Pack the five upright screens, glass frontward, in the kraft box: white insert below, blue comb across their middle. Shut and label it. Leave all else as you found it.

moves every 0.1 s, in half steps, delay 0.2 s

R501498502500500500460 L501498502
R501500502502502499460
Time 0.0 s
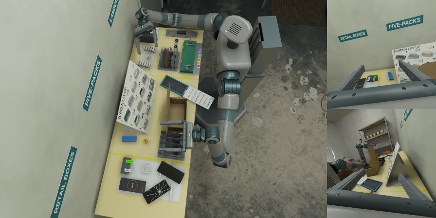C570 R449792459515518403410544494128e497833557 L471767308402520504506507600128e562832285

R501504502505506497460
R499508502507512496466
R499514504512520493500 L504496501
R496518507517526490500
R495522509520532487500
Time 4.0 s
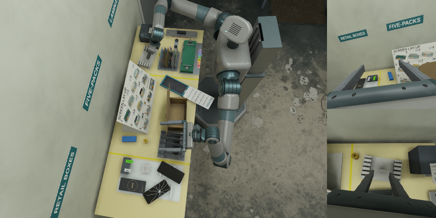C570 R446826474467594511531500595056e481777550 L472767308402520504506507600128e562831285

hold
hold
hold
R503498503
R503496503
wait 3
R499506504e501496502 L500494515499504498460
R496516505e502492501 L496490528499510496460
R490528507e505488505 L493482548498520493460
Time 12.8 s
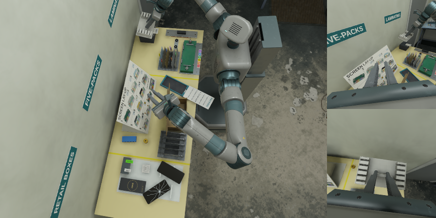C570 R449778501446584509516500599031e508745574 L462750361445550567578500563022e566753280

hold
hold
hold
B499501500
B496506501
B492512501
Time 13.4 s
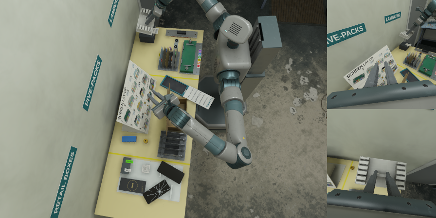C570 R449775504443582509515500599031e510745576 L462750361445550567577500563022e566753280

B487519502
B482525503
B478531503
B475536503
B472540504
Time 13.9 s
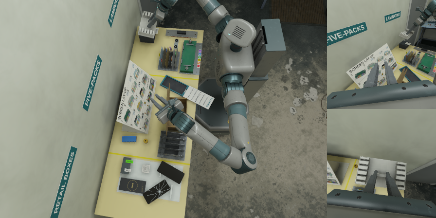C570 R454775496444582508514500599031e515745567 L467750353445550567577501564022e572753272

B469544505
B466548505
B464552505
B462555506
B460557506
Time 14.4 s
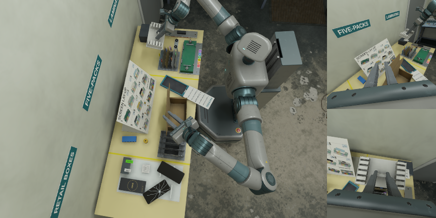C570 R468775470443582507513500599031e528745543 L484750328444550566576500565022e590753249

B459558506
B459558506
B459558506
B460557506
B461556506
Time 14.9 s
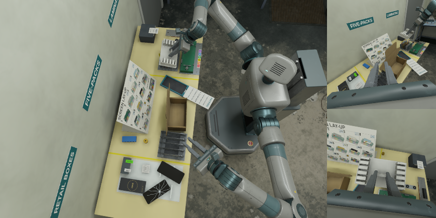C570 R489775436443582506511500599031e547745511 L508750294442550565575500567022e616753217

B463554506
B464551505
B467547505
B470543504
B473538504
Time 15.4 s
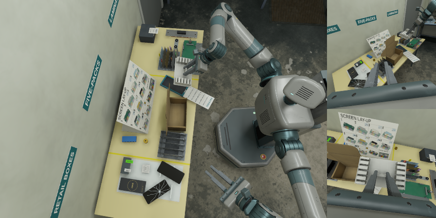C570 R510775403443582505508500600031e566745479 L532750262441550563573500568022e641753188

B476533503
B481528503
B485522502
B489516502
B493510501
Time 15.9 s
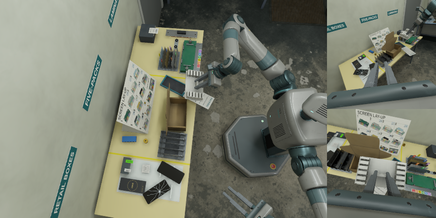C570 R524775382443582504507500600031e580745459 L548750241440550563572500569022e659753168

hold
hold
hold
hold
hold
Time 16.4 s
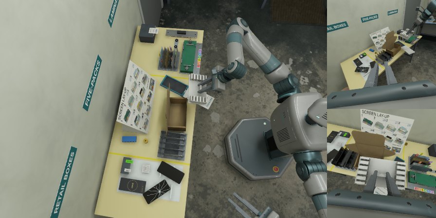C570 R527775377443582504507500600031e583745454 L552750236440550562572500569022e663753164

R495508495
R484520489
R469540477
R458554465
R446570456
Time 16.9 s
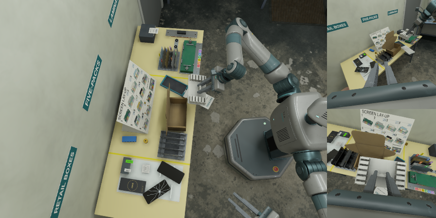C570 R526776377443582504507500600031e582745453 L552750236440550562572500569022e663753164

R438580449
R433588443499500502500
R431588443e446540447
R436582446
R445572453
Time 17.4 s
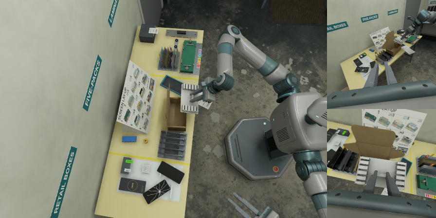C570 R515790367443582504507500600031e572752446 L552750236440550562572500569022e663753164

R458556465499500502500
R469538477
R483522487
R491510493
hold
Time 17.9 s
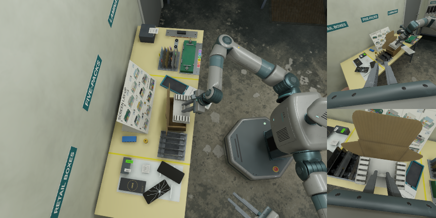C570 R504805358443582504507500600031e564758437 L552750236440550562572500569022e663753163

hold
hold
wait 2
R495500503
R487502502
R480504503
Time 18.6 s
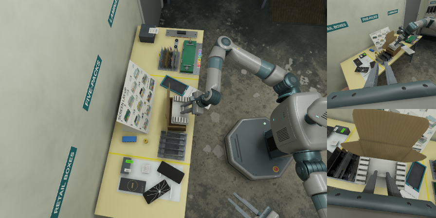C570 R503806357443582504507500600031e563759436 L552750236440550562572500569022e663753163

R478508504
R478514504498502499500
R482522505
R489532503
R493540502
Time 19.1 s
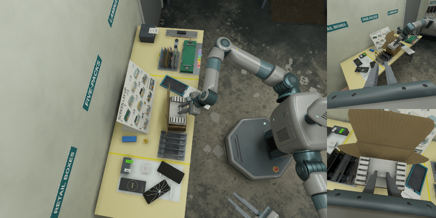C570 R498808357443582504508500600031e563761435 L552750236440550562572500569022e663753163

R498550501499500498500
R501560502498500491500e493526496
R501568502499500483500
R501572502498500477500
R502570501498500472500
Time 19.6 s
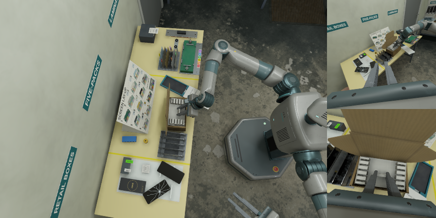C570 R497818357445584504508500600031e561766435 L552750236440550562572500569022e663753163

R501568502498500470500
R501556502497500474500
R502546501497500480500
R502532501
R502520501
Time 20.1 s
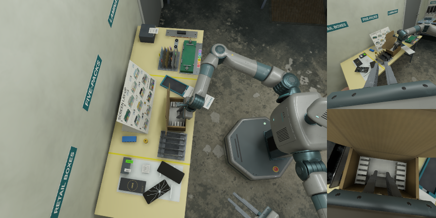C570 R497832357462593503508500600031e559772433 L552750236440550562572500569022e663753164

R501510502501500498500
hold
R501500502
hold
hold
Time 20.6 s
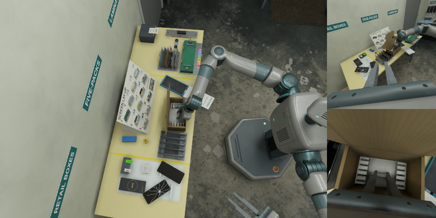C570 R497836357466594503508500600031e558775432 L552750236440550562572500569022e663753164

hold
R501500502500500500511
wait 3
R502494501
R504484501
R506468502
R510444501
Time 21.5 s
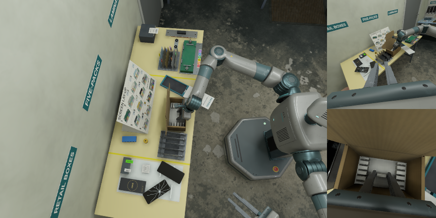C570 R497836357466594503508500600042e558775432 L552750236440550562572500569022e663753164

R513424498
R516410488e502448486
R518404474
R520410452499502502500
R520422429
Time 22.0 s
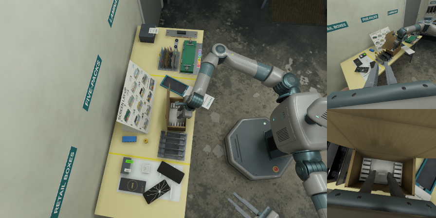C570 R498825357466594503508500600042e559769431 L552750236440550562572500569022e663753164

R518440407501504504500
R516456392501504504500
R515474382501506504500
R514490379500506506500
R514506379
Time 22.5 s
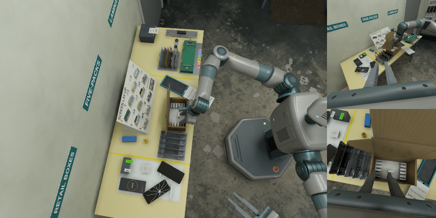C570 R502810342464593503510500600042e556759418 L552750236440550562572500569022e663753164

R515520382500504506480
R512528391
R511530403499504504500e491506406
R509526426499502504500e495506424
R508518448
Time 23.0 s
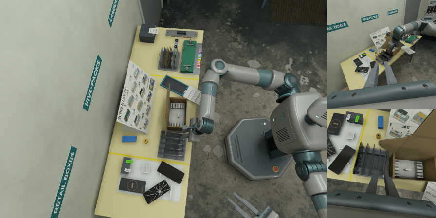C570 R504812317461592506513500599022e551758395 L552750236440550562572500569022e663753164

R506510471
R504504487
hold
R502500499
hold
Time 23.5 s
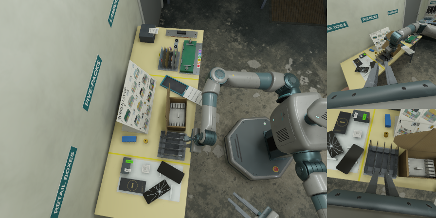C570 R505816306460592506514500599022e551758385 L552750236440550562572500569022e663753164

R502498501
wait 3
R499504502
R497514503500502500500
R493524502
R491532504
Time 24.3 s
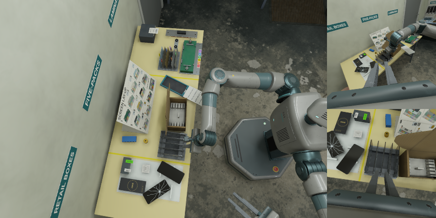C570 R505816305460591506514500599022e551759385 L552750236440550562572500569022e663753164

R491530504
R493524502
R495514503
R499506502499500502500
hold
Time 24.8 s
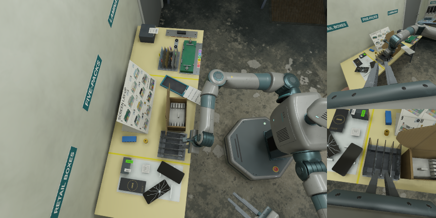C570 R503822306460592506515500599022e550762385 L552750236440550562572500569022e663753164

R501500502499500502478
hold
hold
hold
R501496502
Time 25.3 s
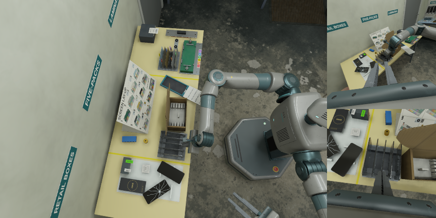C570 R503823306459591506515500599002e550763385 L552750236440550562572500569022e663753164

R501490502
R502480501
R504462501
R508444502
R512426503500498500500
R515412506500496500500
R518410511500488500500
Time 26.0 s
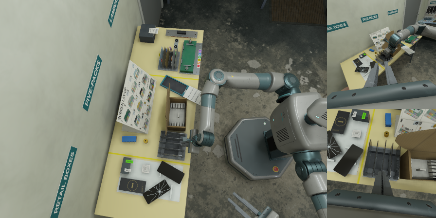C570 R503818306459591506515500599002e550760385 L552750236440550562572500569022e663753164

R521412521500480500500
R522424531500470500500
R524434540500462500500
R525444544500458500500
R524448548500454500500
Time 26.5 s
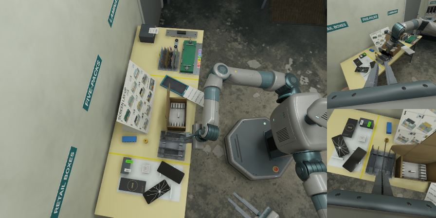C570 R506801308459591502505500600002e553751389 L552750236440550562572500569022e663753164

R523452552500452500500
R521456558500450500500
R517460565500450500500
R513464572500452500500
R507470583501452498500
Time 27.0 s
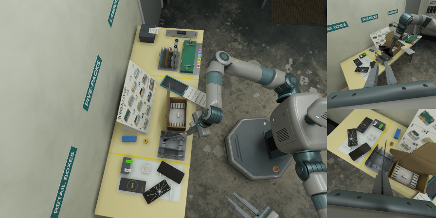C570 R511791318460591489473500596002e556749406 L552750236440550562572500569022e663753164

R501472590501452498500
R498474595500452500500
R495478596500450500500
R490486595500450500500
R484496593500450500500
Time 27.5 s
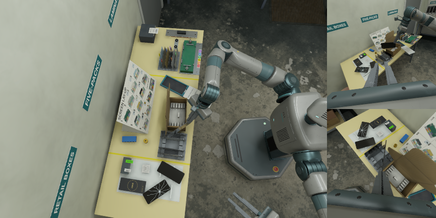C570 R512785334467591476441500581002e560753425 L552750236440550562572500569022e663753164

R473508588500452500500
R464520583500452500500
R454532581501452502500
R449540577501450502500
R445544576499450502500
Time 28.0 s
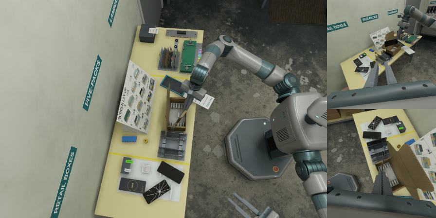C570 R507784353478591466417501556002e565761439 L552750236440550562572500569022e663753164

R446544574500452500500
R451542569500456500500
R458536561501462502500
R468528545501470502500
R479518531501480502500
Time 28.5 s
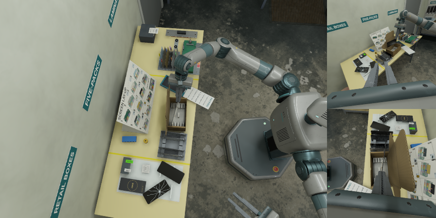C570 R496793368491591460403501524002e564769440 L552750236440550562572500569022e663753164

R488510520500488500500
R494504513500494500500
R498502508500496500500
hold
hold
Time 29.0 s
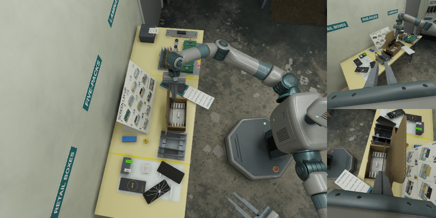C570 R491797374496591459400500509002e562771438 L552750236440550562572500569022e663753164

hold
hold
R499508502
R498518501499500502500
R493536502
R491548502
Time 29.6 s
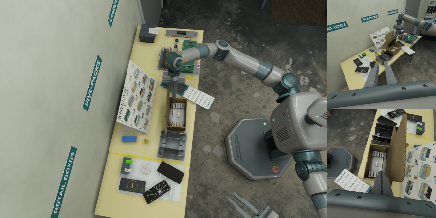C570 R491798375497591460400500508002e562771438 L552750236440550562572500569022e663753164

R489560501499498504500
R489566501e502530509
R493564502e502528509
R497558503e500526506
R499550502e499526504
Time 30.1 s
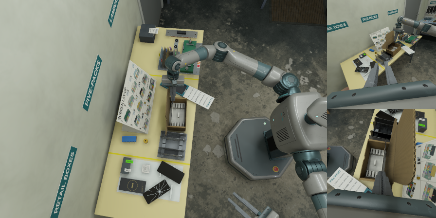C570 R489808375495591459400498508002e562776440 L552750236440550562572500569022e663753164

R499542502e503524505
R501534502e499520502
R502528501
R502518501
R502512501
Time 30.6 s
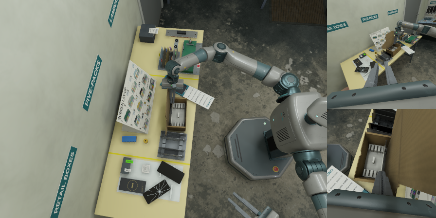C570 R488819375495591459400498508002e563781441 L552750236440550562572500569022e663753164

hold
hold
hold
R502500501
hold
